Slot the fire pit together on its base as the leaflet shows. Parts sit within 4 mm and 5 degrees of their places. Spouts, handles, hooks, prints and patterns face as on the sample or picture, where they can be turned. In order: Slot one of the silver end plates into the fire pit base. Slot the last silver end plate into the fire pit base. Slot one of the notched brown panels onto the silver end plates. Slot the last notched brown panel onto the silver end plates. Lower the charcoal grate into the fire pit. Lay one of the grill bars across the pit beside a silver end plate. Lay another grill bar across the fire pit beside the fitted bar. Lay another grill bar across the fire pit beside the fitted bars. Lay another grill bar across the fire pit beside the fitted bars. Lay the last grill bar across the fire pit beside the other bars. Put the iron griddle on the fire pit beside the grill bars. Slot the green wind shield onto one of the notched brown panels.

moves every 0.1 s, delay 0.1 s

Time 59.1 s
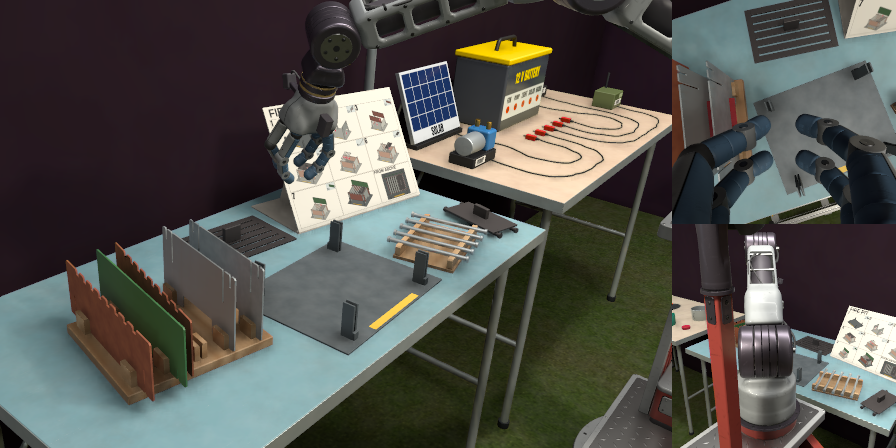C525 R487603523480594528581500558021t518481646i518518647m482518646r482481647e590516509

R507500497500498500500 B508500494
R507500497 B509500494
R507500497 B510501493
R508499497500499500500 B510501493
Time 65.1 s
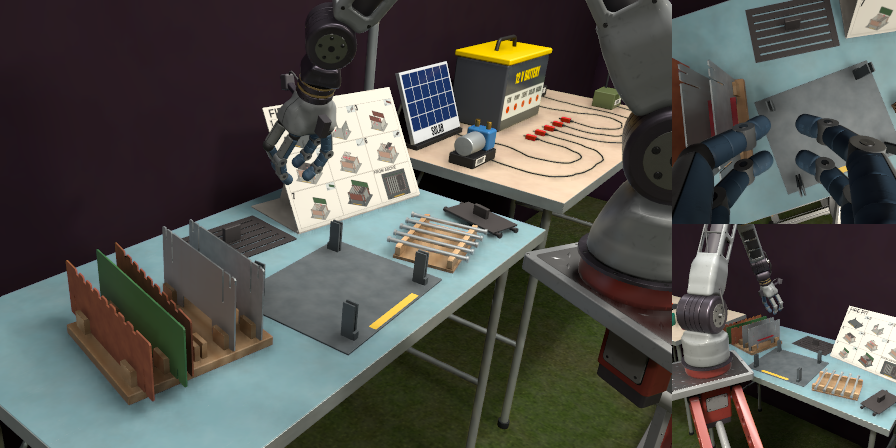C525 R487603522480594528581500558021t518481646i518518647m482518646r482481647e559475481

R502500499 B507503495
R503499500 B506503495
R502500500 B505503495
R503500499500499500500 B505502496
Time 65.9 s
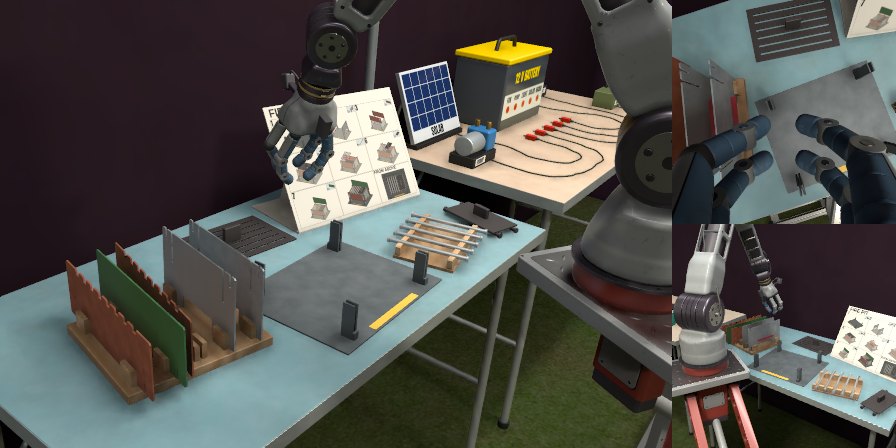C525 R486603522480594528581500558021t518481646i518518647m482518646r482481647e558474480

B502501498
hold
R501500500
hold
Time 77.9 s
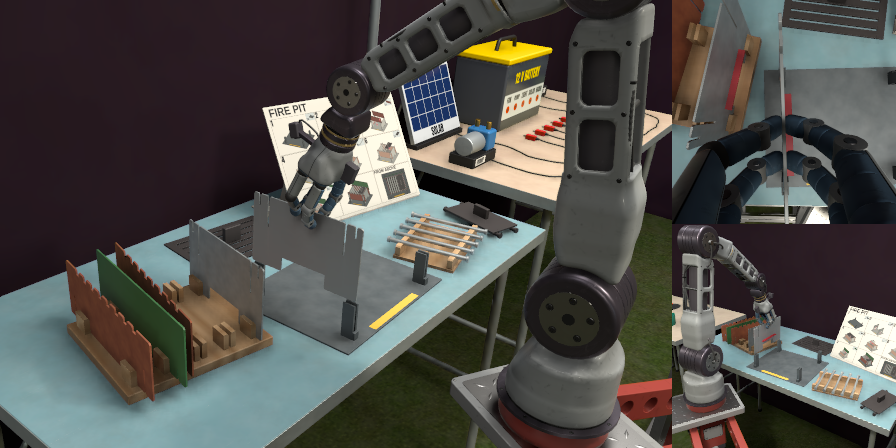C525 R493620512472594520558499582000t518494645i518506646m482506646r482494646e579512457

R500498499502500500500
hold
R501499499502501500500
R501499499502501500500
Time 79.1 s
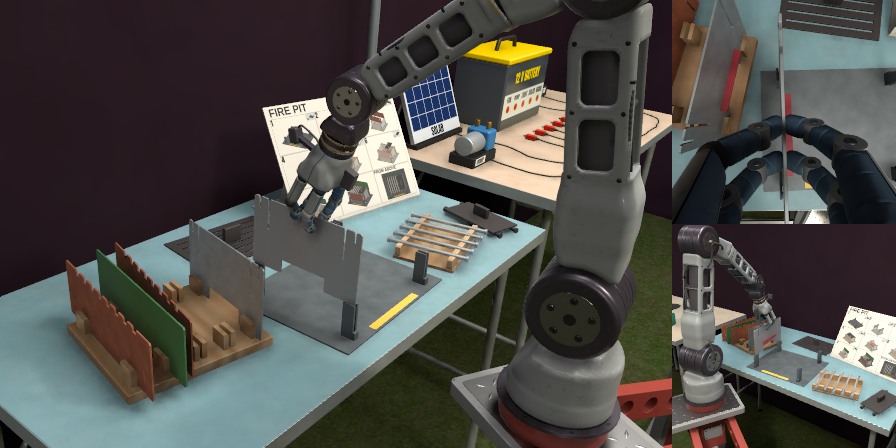C525 R493623512473593524558496581000t518494645i518506646m482506646r482494646e578512457

R500503499
R500501500
hold
hold
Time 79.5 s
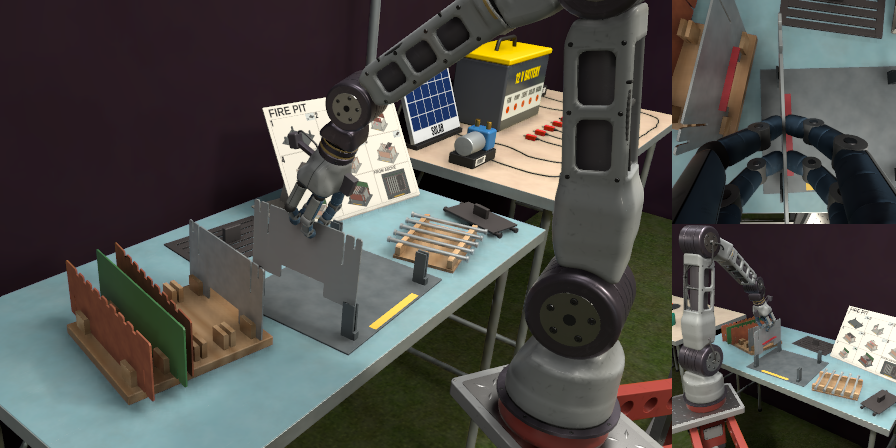C525 R493624512473593524558496581000t518494645i518506646m482506646r482494646e577512457

hold
hold
hold
R501499500
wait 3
R500504500500500499500
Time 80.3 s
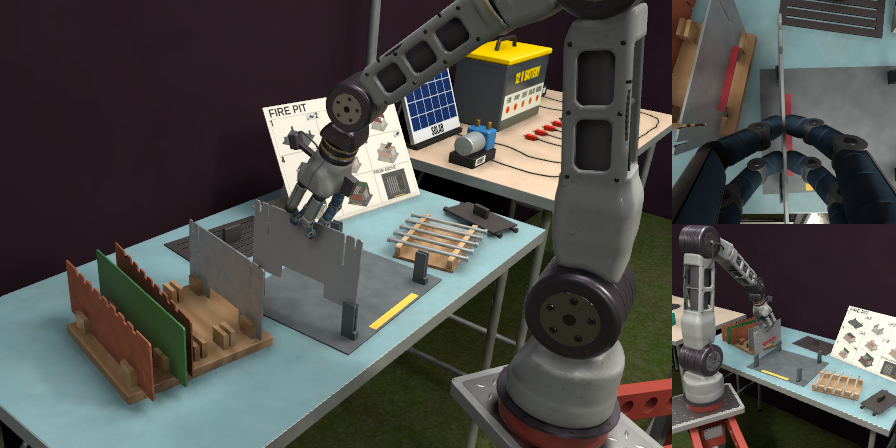C525 R493625512473593524558496581000t518494645i518506646m482506646r482494646e577512457

R499511500500500498500
R498517500499500497500
R499518500499500498500
R499516501
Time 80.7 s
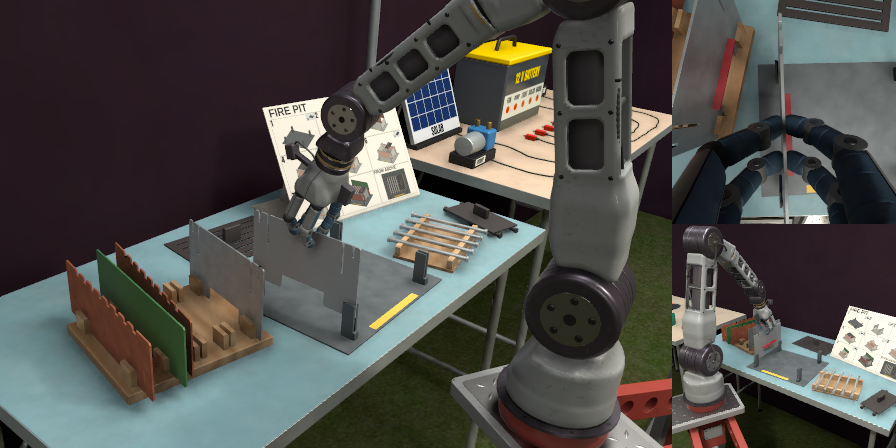C525 R493631513476594523558495581000t518494645i518506646m482506646r482494646e572513460

R500512500
R499507501
R499505501
R499503501
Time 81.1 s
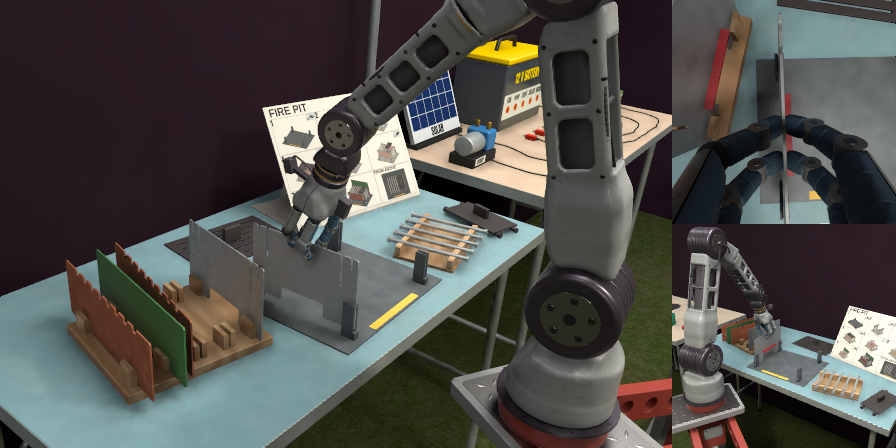C525 R492636513476594523558495581000t518494645i518506646m482506646r482494646e568514462

R500503500
R502503499501500502500
R503504498502500502500
R503503498502500502500
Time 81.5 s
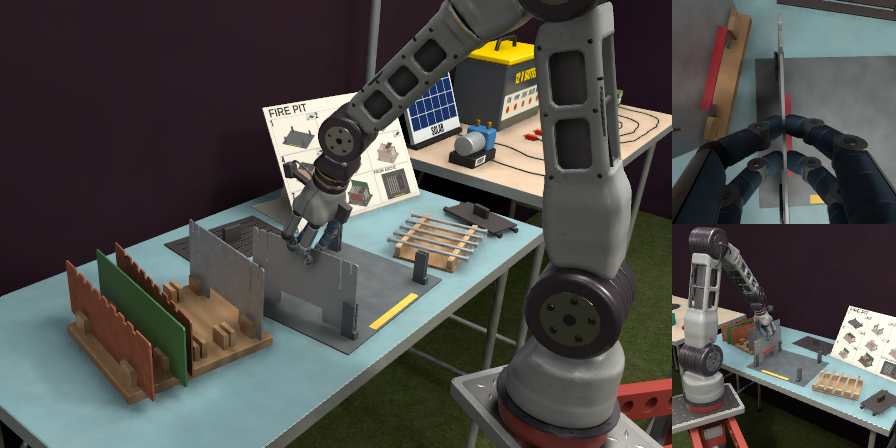C525 R493638513474594524559495581000t518494645i518506646m482506646r482494646e568514463

R502503498501499502500
hold
hold
hold
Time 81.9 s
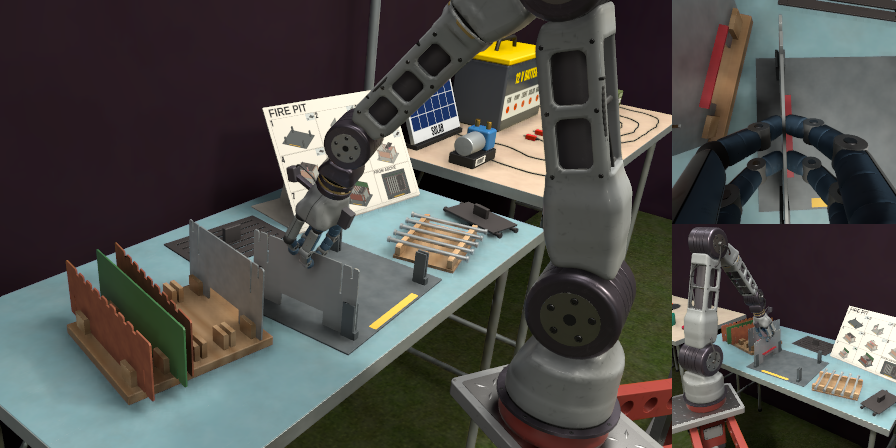C525 R493639512473593524558496581000t518494645i518506646m482506646r482494645e568514463

R500498500
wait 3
R501500500t500523486i500465476m500466476r500534477
R501501500t500510495i500484492m500484492r500516492
Rt500499500i500499500m500500501r500501500
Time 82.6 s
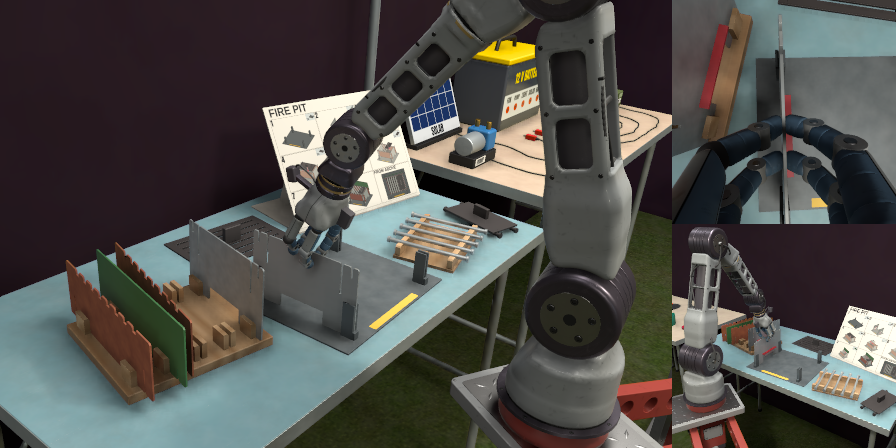C525 R493639512473593524558496581000t518494645i518507646m482506646r482494646e568514463

R501501500i500501500m500501500r500499500
R501502500
Rt500500499i500500499m500500499r500500499
Rt500498499i500501499m500501499r500499499
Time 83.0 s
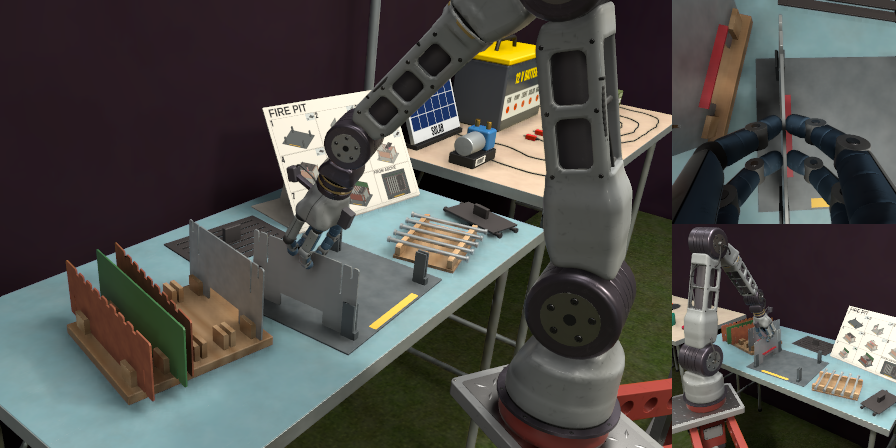C525 R493639512473593524558496581001t518492646i518509647m482508646r482491646e568514463

Rt500494500i500507500m500507500r500494500
Rt500489501i500512500m500512500r500489501
Rt500492501i500509500m500509501r500491501
Ri500504500r500495501
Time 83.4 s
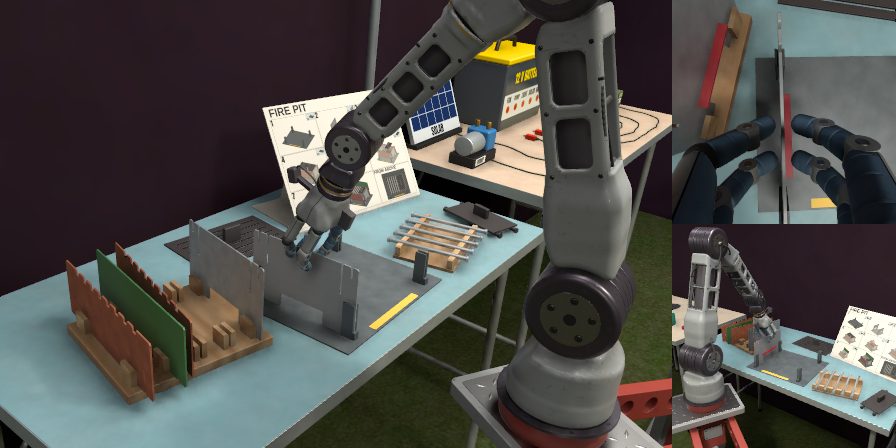C525 R493639512473593524558496581020t518482646i518518646m482518646r482483646e568514463

hold
hold
hold
hold
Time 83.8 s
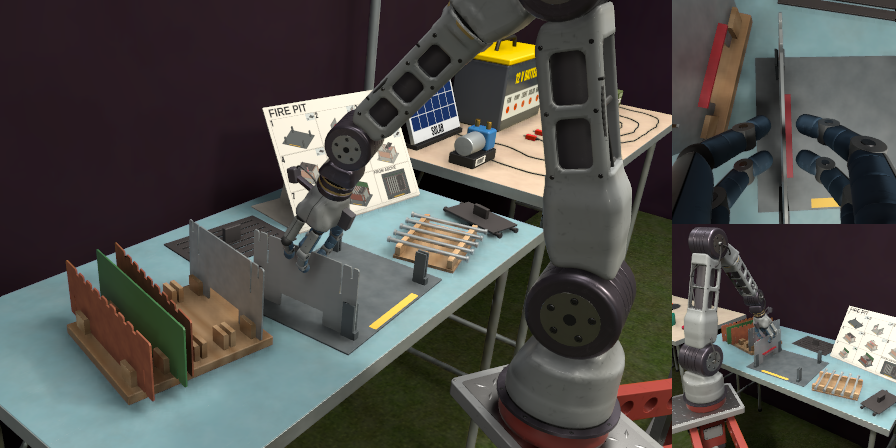C525 R493639512473593524558496581021t518481646i518519646m482519647r482481647e568514463

hold
hold
R500492500
R500483500
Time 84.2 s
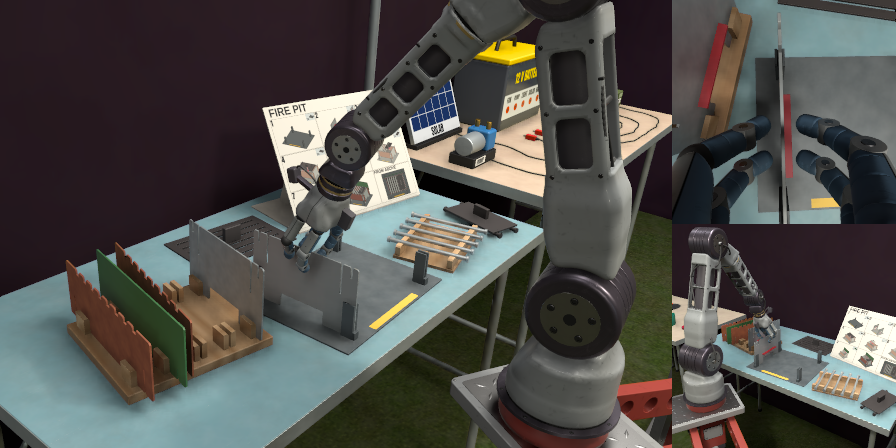C525 R493639512473593524558496581021t518481646i518519646m482519647r482481647e568514462

R499472500500496499500
R497468499499491499500
R494473499499486498500
R493483499499482498500
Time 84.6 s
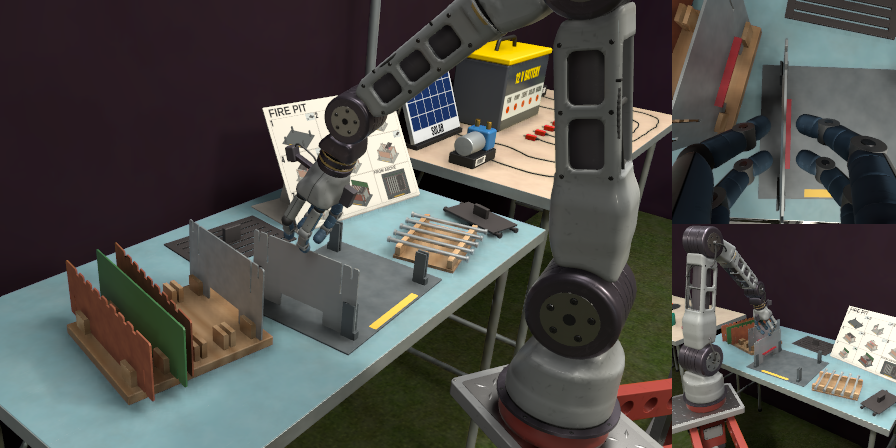C525 R492627512471594521549496587021t518481646i518519646m482519647r482481647e575513459

R492491500499480498500
R492493500499480498500
R491495500499480497500
R491496499499480497500
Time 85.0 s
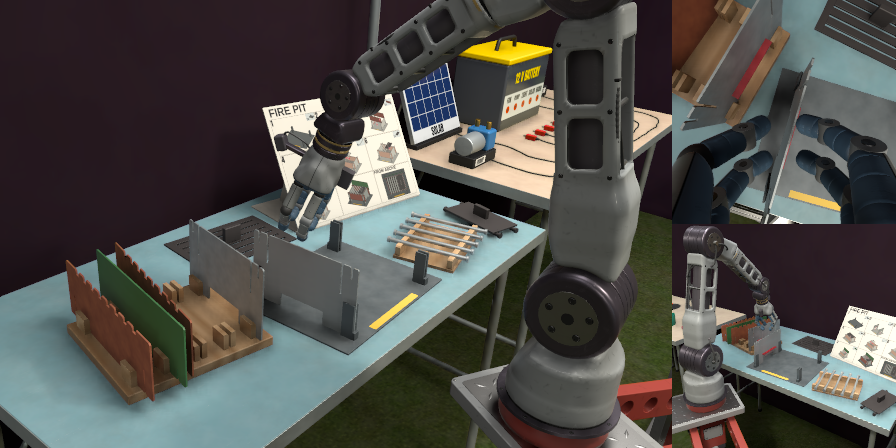C525 R489624512470595511523496597021t518481646i518519646m482519647r482481647e573513461

R492497500499480498500
R492498500500480498500
R492499500500480498500
R492499499500480497500
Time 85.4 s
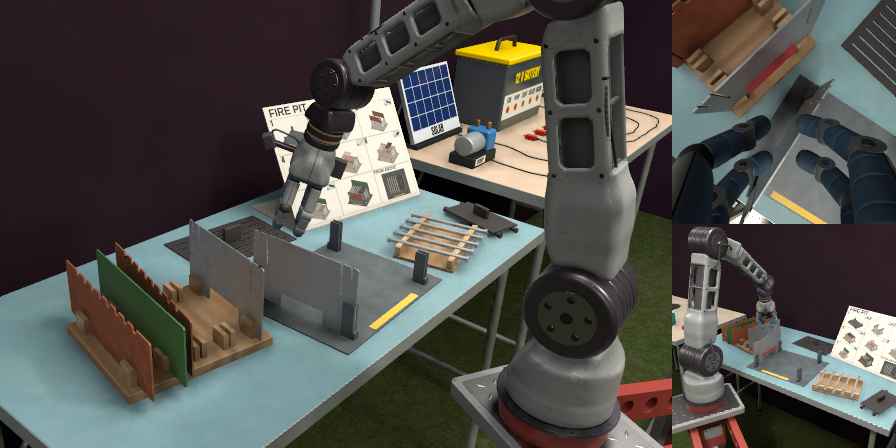C525 R485623511471596502495496600021t518481646i518519646m482519647r482481647e570514464

R492499499500480497500
R491500499500480497500
R491500499500480498500
R491500499501480498500
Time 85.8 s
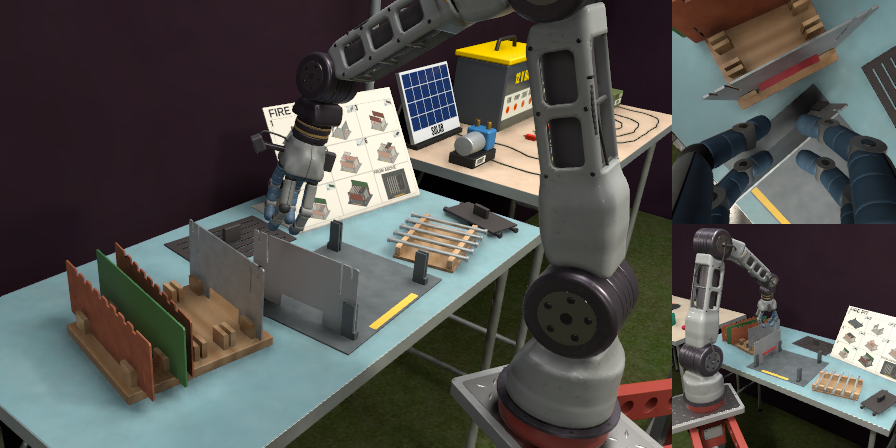C525 R482623511476597494467497594021t518481646i518519646m482519647r482481647e565516467

R491499499501480498500
R492500499501480497500
R492499499501481497500
R491499499501481498500
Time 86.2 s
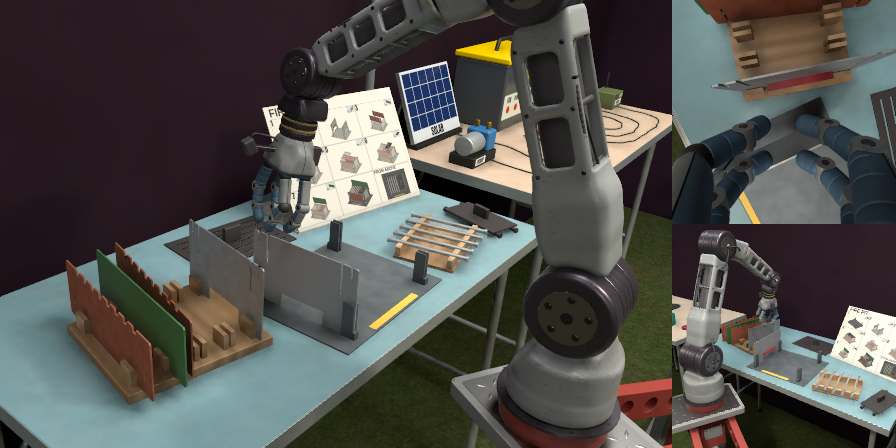C525 R479623510482598490442498581021t518481646i518519646m482519647r482481647e560517470

R491499499501480498500
R492500499502480498500
R492500499502480498500
R491499499502480498500
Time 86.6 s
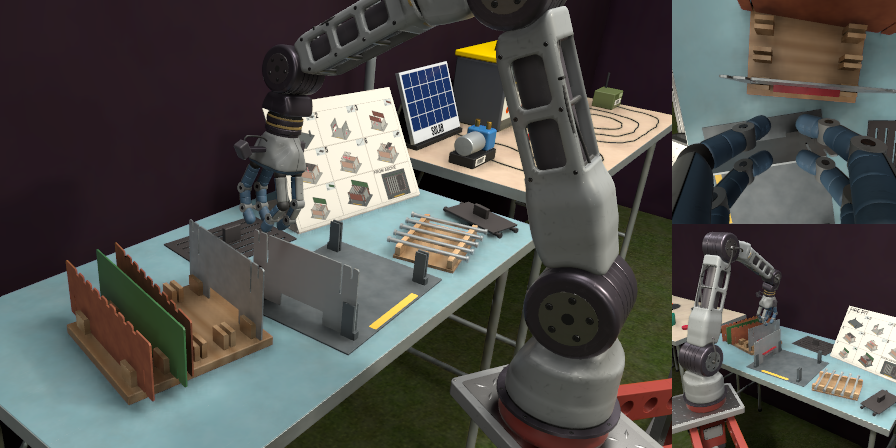C525 R475622510487598487422498562021t518481646i518519646m482519647r482481647e555519472

R491500499502480498500
R491500498502480499500
R492500498502480499500
R492500499502480499500
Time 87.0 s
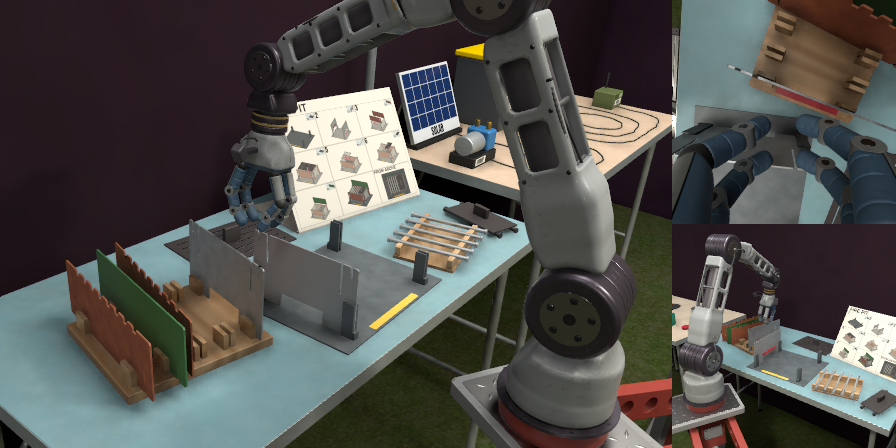C525 R472622509493599487407499538021t518481646i518519646m482519647r482481647e550521473

R491499499502481499500
R491499499502481499500
R491499498503480499500
R492499498503480499500
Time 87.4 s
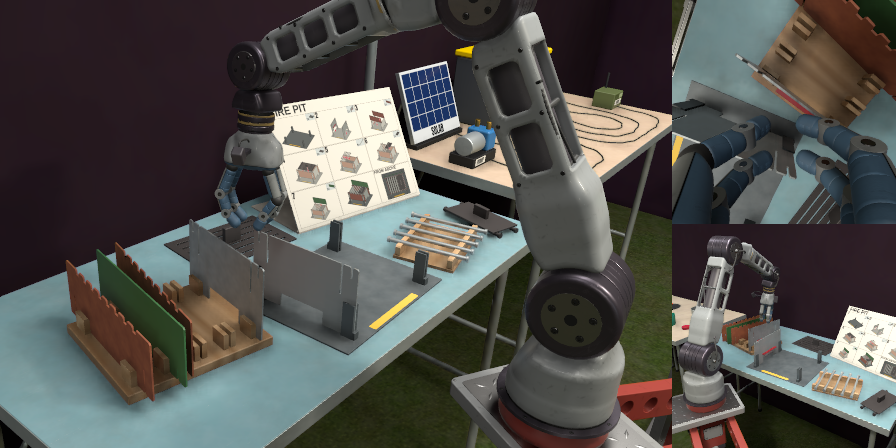C525 R469622509498599489401499511021t518481646i518519646m482519647r482481647e546523474

R492500498503480500500
R492500499503480500500
R492500498502480500500
R492500499502480500500
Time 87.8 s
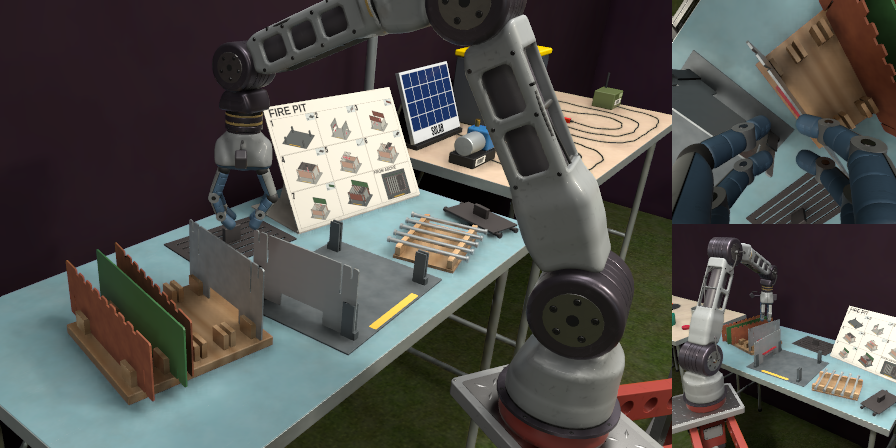C525 R465622509501600493402500482021t518481646i518519646m482519647r482481647e543525473

R492500499503481501500
R491500498503481501500
R492500498503480501500
R492501498502480501500
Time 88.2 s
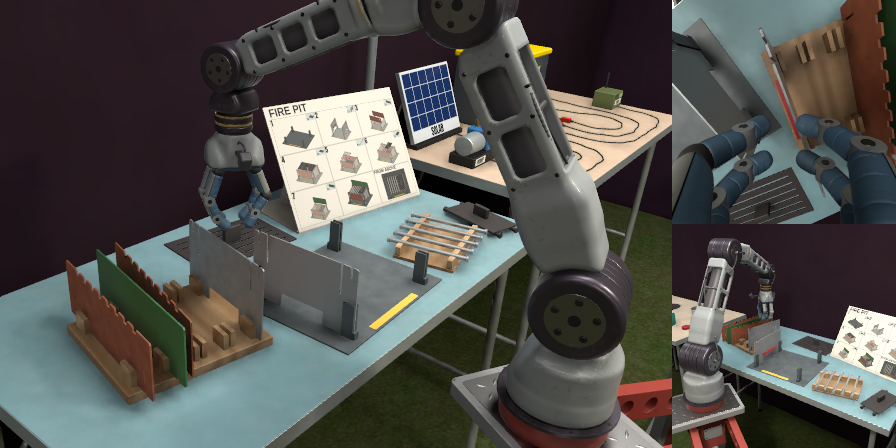C525 R462622508502600497410500456021t518481646i518519646m482519647r482481647e541526473

R492501499502481501500
R493503499502483501500
R495505499502487501500
R497507499501493500500
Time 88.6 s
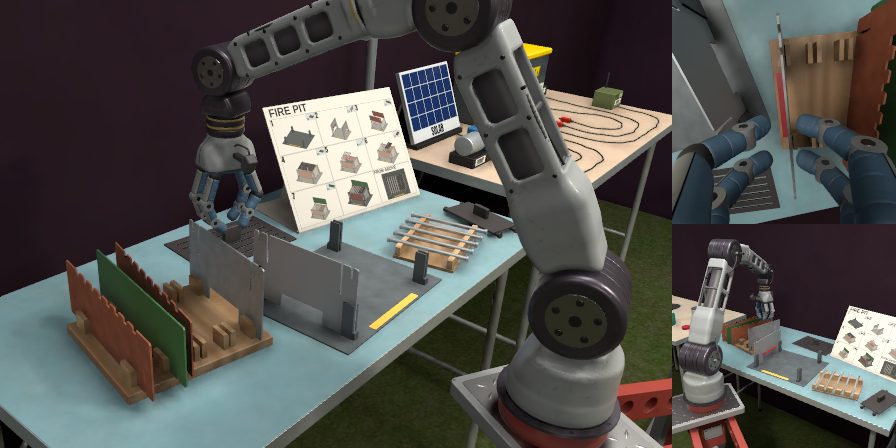C525 R459623508501600500423500436021t518481646i518519646m482519647r482481647e540526472

R498506500500497500500
R500502500
hold
hold
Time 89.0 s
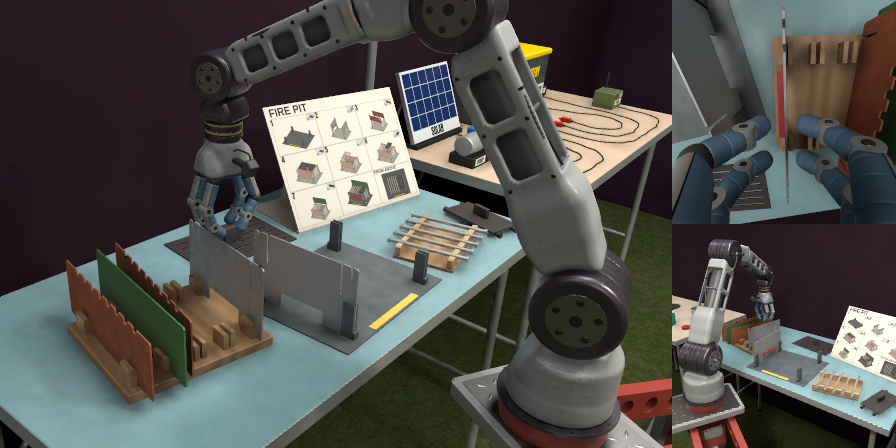C525 R459624508501600500425500434021t518481646i518519646m482519647r482481647e539527472

hold
R499507500
R499514499
R499520499
R500521499
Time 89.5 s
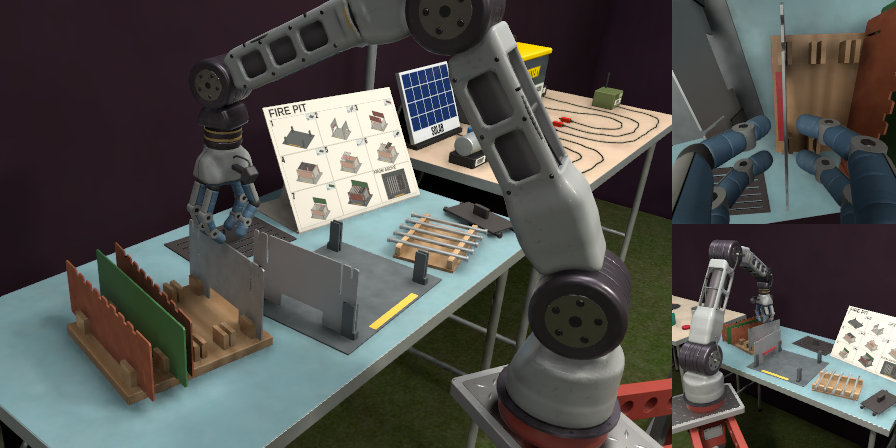C525 R459629508501600500425501434021t518481646i518519646m482519647r482481647e537528473

R500520500
R500516500
R500509500
hold
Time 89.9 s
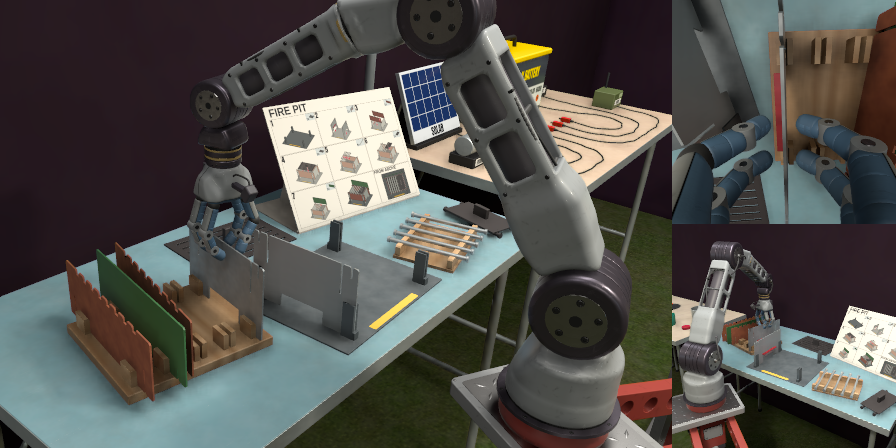C525 R459636508501600500425501434021t518481646i518519646m482519647r482481647e535529474

hold
Ri500499500m500498500r500502500
Rt500504500i500496500m500495500r500505500
Rm500495500r500505500
Rt500504501i500496501m500495500r500506500
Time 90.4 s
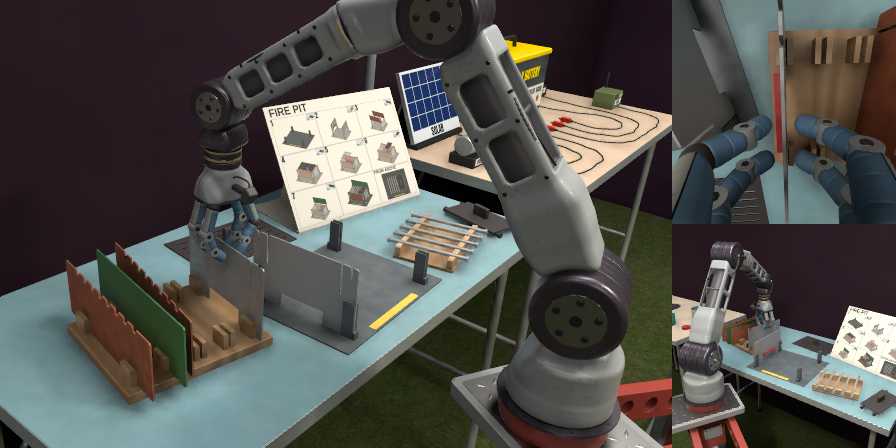C525 R459635508501600500425500434016t518484646i518516646m482515647r482485647e535529474

Rt500504501i500496501m500495500r500506500
Rt500504500i500495500m500495500r500506500
Rt500506500i500494500m500495500r500506500
Rt500506500i500494500m500495500r500506500
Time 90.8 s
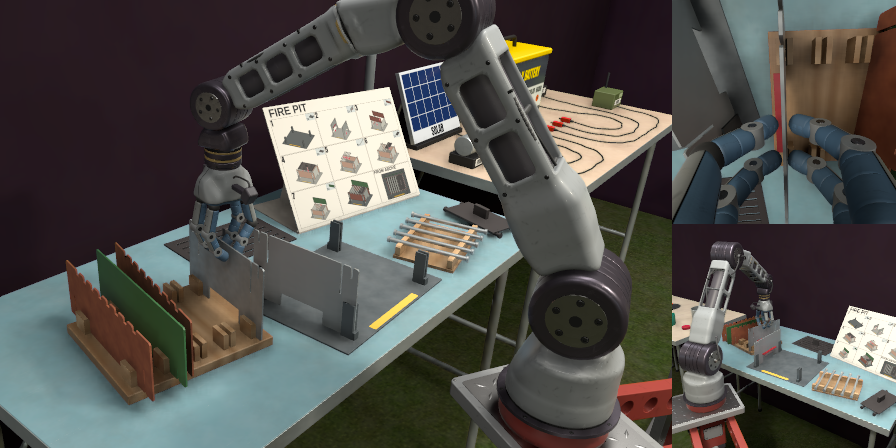C525 R459635508501600500425500434005t518490647i518511647m482510647r482492647e535529474

Rt500505500i500494500m500494500
Rt500505497i500491496m500491496r500509496
Rt500516491i500476486m500475486r500525485
R500501500t500526483i500463473m500463473r500538472
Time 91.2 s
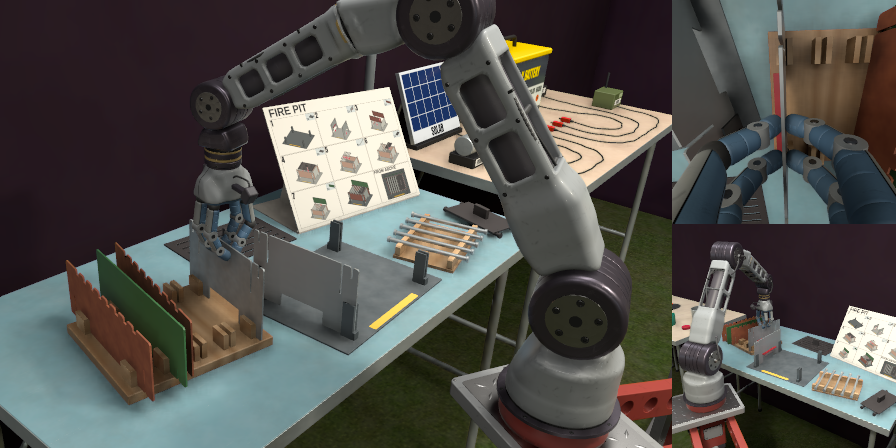C525 R459636508501600500425500434000t518493646i518507647m482507647r482493647e535529474

Rt500528481i500461469m500460469r500541467
Rt500527482i500461471m500461470r500540469
Ri500462471
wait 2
R500493500
R500486500
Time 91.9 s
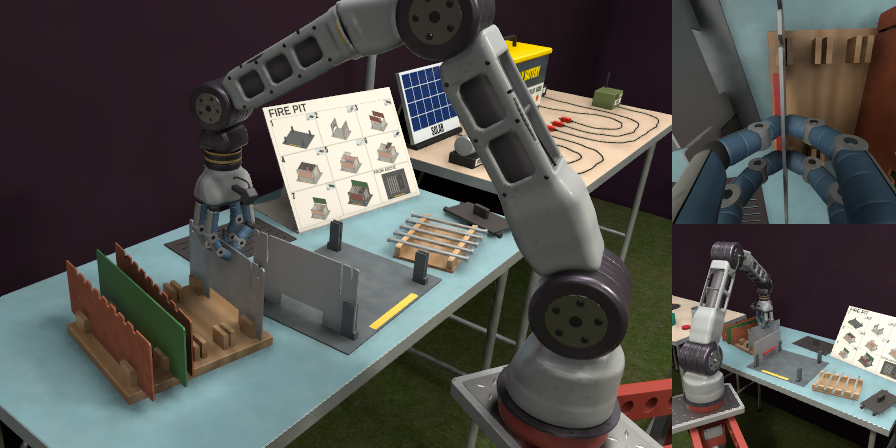C525 R459636508501600500425501434000t518494645i518506646m482506646r482494646e535529474

R500472500
R500461500
R500450501
R501447502500502500500
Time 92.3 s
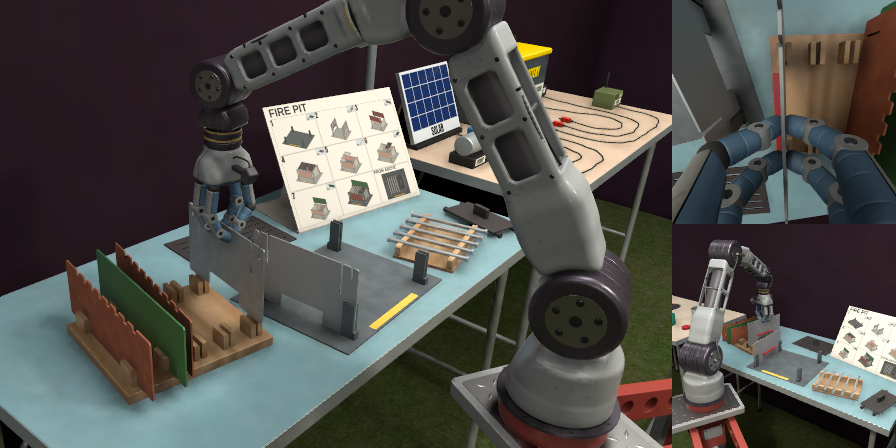C525 R459622508501600500425500434000t518494645i518506646m482506646r482494646e539526472

R505449505500506500500
R510454508500512500500
R514462511500516500500
R516470513500519500500
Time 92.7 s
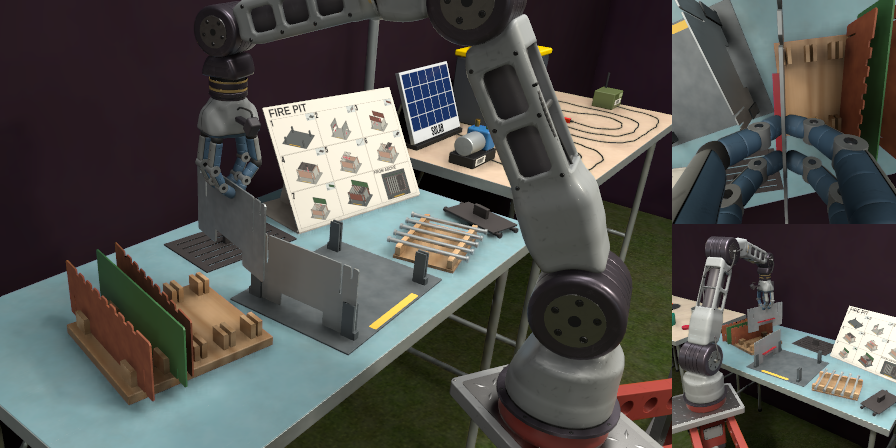C525 R462604510501600500416500445000t518494645i518506646m482506646r482494646e546523471

R516479514500520500500
R516483514500520500500
R516487514500520500500
R517488514500520500500
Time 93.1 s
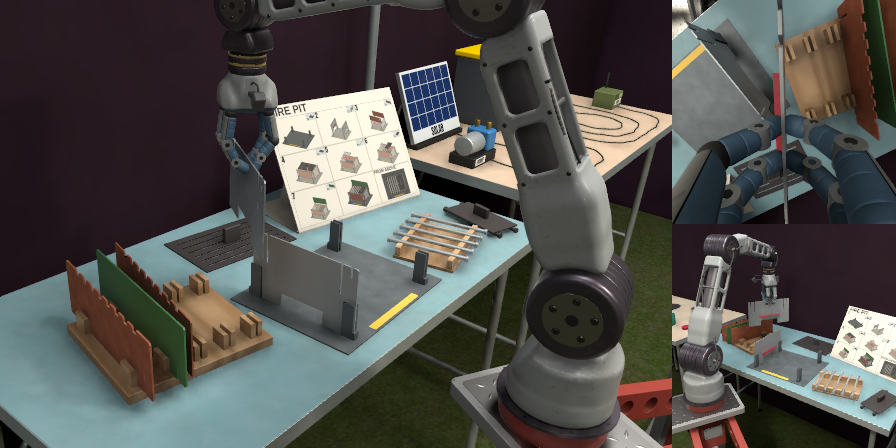C525 R469598516500600500404500471000t518494645i518506646m482506646r482494646e551521471

R517490514500520500500
R517491514500520500500
R516492514500520500500
R516493514500520500500
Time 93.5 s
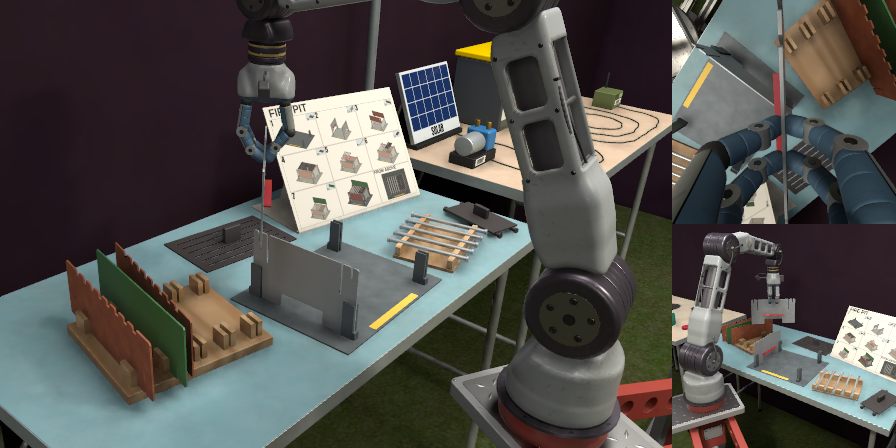C525 R476595521500600499400500499000t518494645i518506646m482506646r482494646e555519472

R516494514500520500500
R517494514500519500500
R517495514500519500500
R516496514500520499500
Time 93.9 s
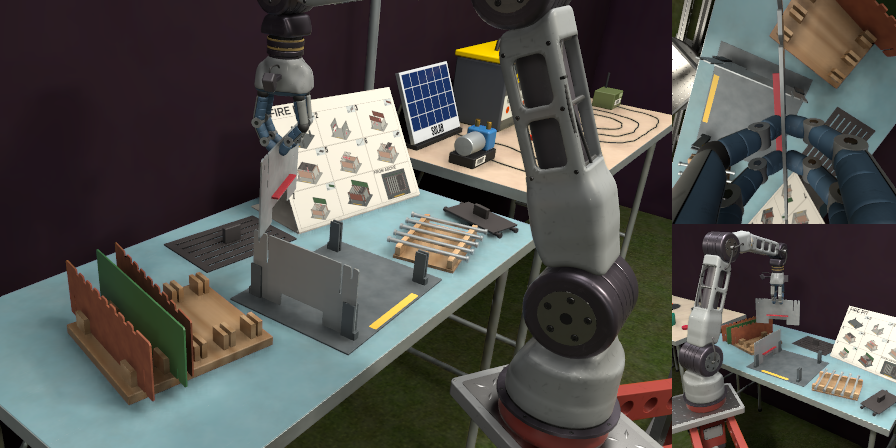C525 R483594527500600499403500526000t518494645i518506646m482506646r482494646e559518472

R516497514500520499500
R516498514501520500500
R517498513501520500500
R517499513500520500500
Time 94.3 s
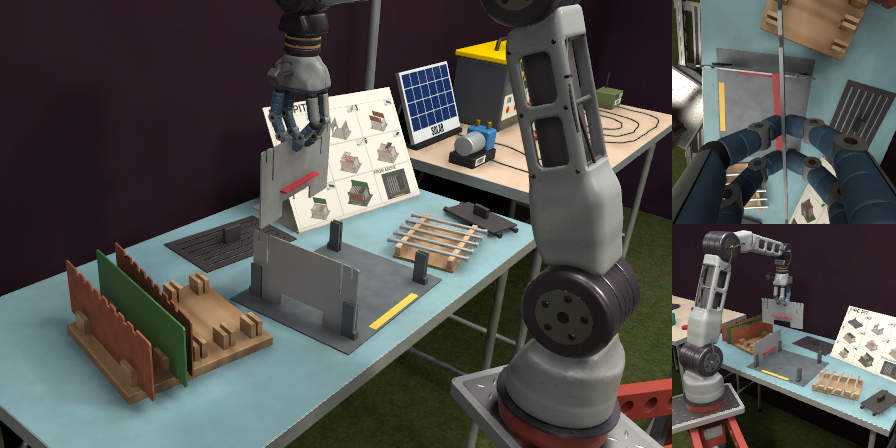C525 R489594532500600500415500552000t518494645i518506646m482506646r482494646e561518473

R516500514500520500500
R516501514500520500500
R516502514500520500500
R517502514500520500500
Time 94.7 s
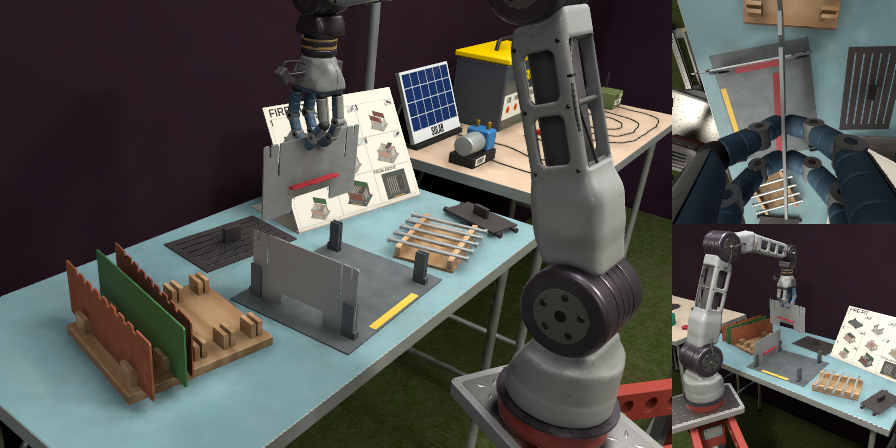C525 R496595538500600500433501574000t518494645i518506646m482506646r482494646e564517474

R517503514500519500500
R516504514500519500500
R516505514500520500500
R516505514500520500500
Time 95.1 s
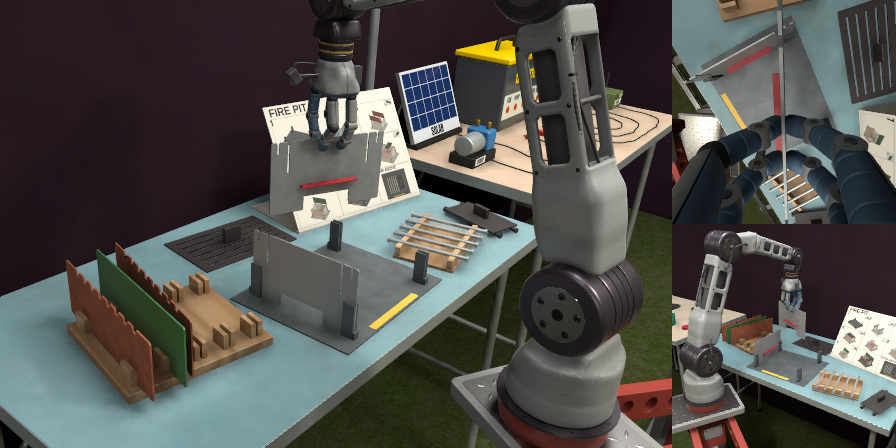C525 R503598543500600499456501590000t518494645i518506646m482506646r482494646e566517475

R517506513500520500500
R517507513501520500500
R517508514501520500500
R516508514500520500500
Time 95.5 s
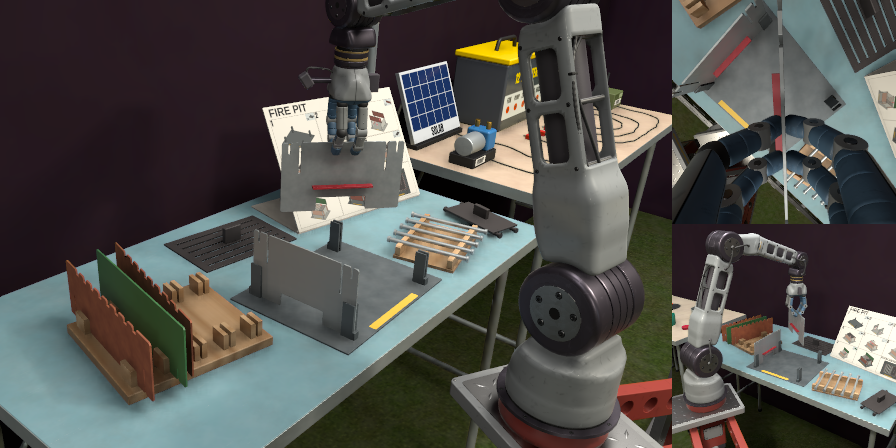C525 R510602548500600500482500598000t518494645i518506646m482506646r482494646e568517477

R516510514500520500500
R516510513500519500500
R517509514500519500500
R516509514500520500500
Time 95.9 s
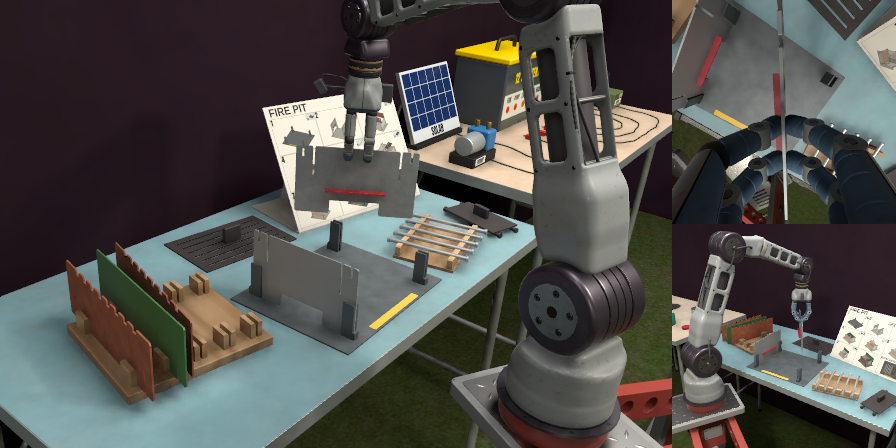C525 R516607554500600500510500599000t518494645i518506646m482506646r482494646e569518480

R517510514500520500500
R516510514500520500500
R517510514500520500500
R516510514500519500500
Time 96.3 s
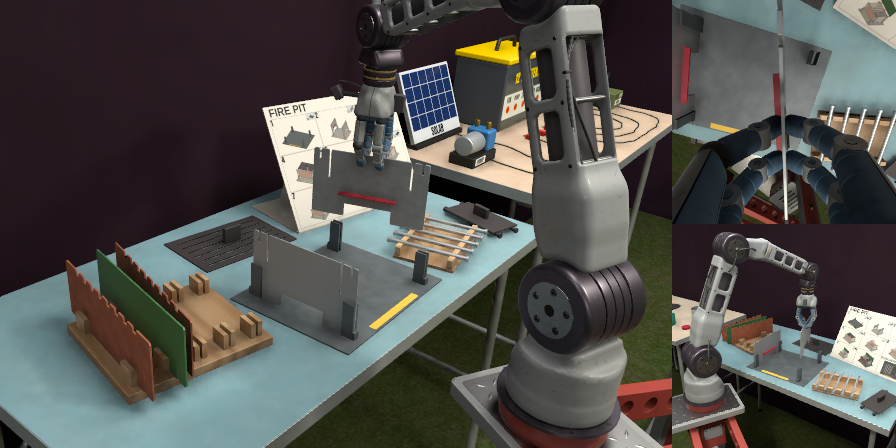C525 R523612559500600499538501593000t518494645i518506646m482506646r482494646e569519483

R515510512501518500500
R512510510500515499500
R508509506500510499500
R504508504500505500500
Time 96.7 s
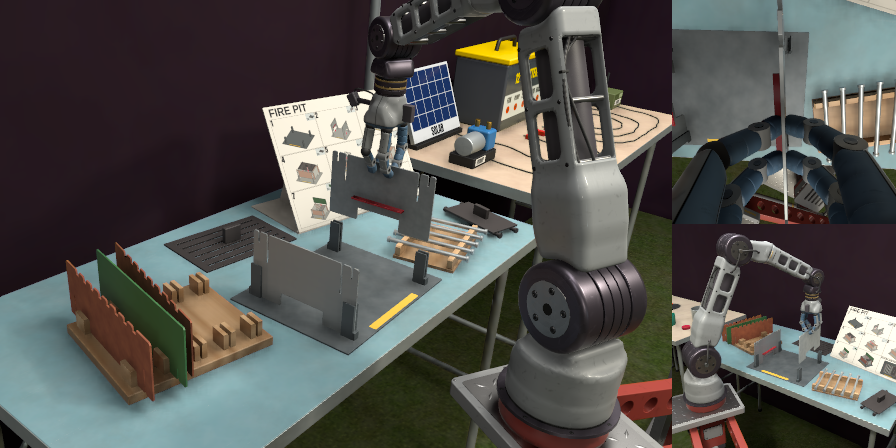C525 R528617563500600499556500583000t518494645i518506646m482506646r482494646e570520486

R502503501
hold
hold
R500500500500500500500
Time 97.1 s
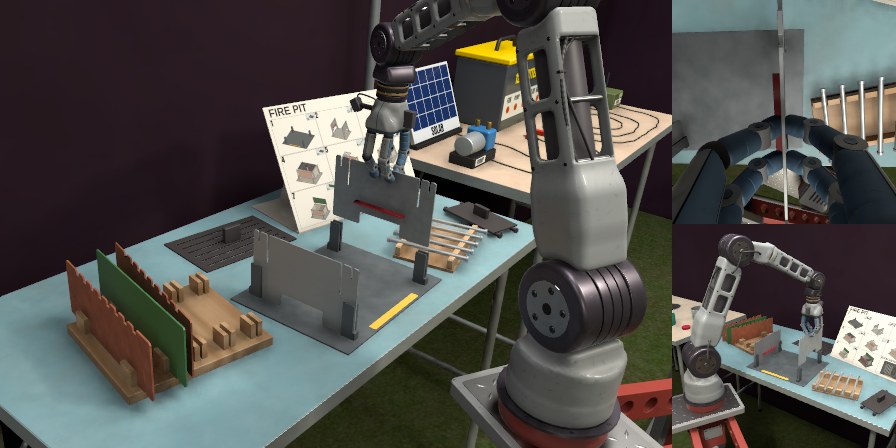C525 R529619564500600500557500582000t518494645i518506646m482506646r482494646e570520487

R500502500t500526483m500461469r500540468
R500505500499500500500
R501505500
R501506500499500500500
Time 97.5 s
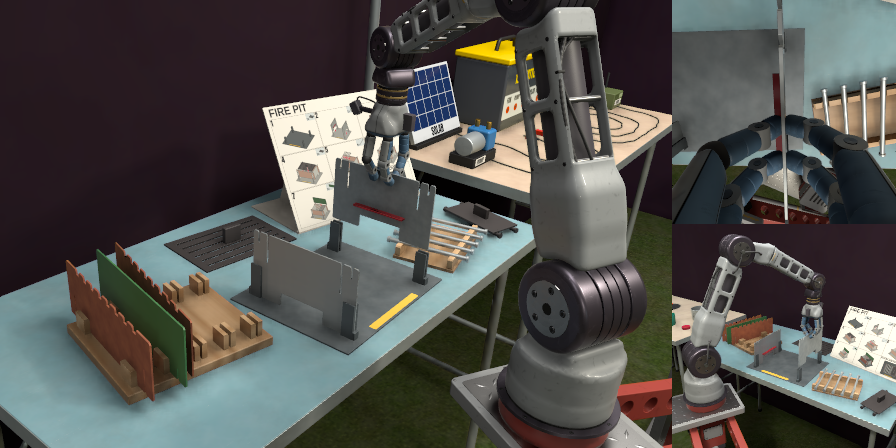C525 R529621564500600499557501582000t518494645i518506646m482506646r482494646e569520488

R500505500
R500505500
R500504500
hold
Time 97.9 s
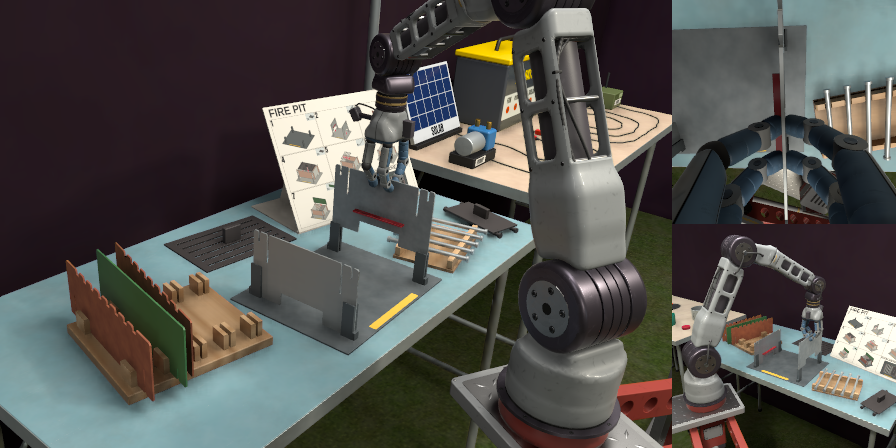C525 R529624564500600498558501582000t518494645i518506646m482506646r482494646e569521489

hold
hold
R499503501500500499500
R499510501
R498517501499500498500
